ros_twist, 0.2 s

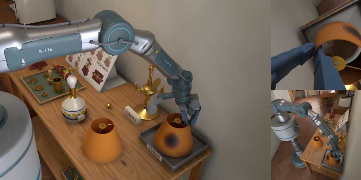R 723 -339 128, 18 -26 -95, -55 77 -31, 4. Base. Camera -142 -660 948, 65 47 -59, 62 -78 7

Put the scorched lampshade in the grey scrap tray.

twist: {linear: {x: 0.001, y: 0.001, z: -0.042}, angular: {x: 0.00, y: 0.00, z: 0.00}}
gripper: {position: 0.000}
cmd_vel: {linear: {x: 0.000, y: 0.000}, angular: {z: 0.00}}
